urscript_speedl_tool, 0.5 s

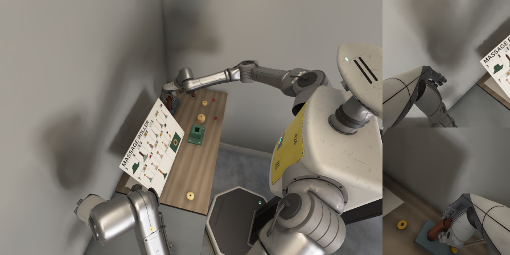R -111 880 881, 0 100 0, -97 0 23, 23, tips 15 28 134, 26 68 136, 6 66 136, -11 43 71. L -242 643 142, 0 100 0, 92 0 -40, 104, tips 9 10 133, 25 -112 135, 7 -113 135, -11 -113 131. Base. Camera 982, 3 80 60, 100 -4 0

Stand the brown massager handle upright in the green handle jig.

speedl(in_tool([0.001, 0.000, -0.004, 0.00, 0.00, 0.00]), a=5) # right
rq_move(246) # right
set_thumb([0.004, 0.047, -0.014]) # right
set_index([-0.004, -0.028, -0.009]) # right
set_middle([0.000, -0.012, -0.010]) # right
set_ring([0.000, 0.000, -0.010]) # right
speedl(in_tool([0.000, 0.000, 0.000, 0.00, 0.00, 0.00]), a=5) # left
rq_move(0) # left
set_thumb([0.000, 0.000, 0.000]) # left
set_index([0.000, 0.000, 0.000]) # left
set_middle([0.000, 0.000, 0.000]) # left
set_ring([0.000, 0.000, 0.000]) # left
set_base([0.000, 0.000, 0.000])
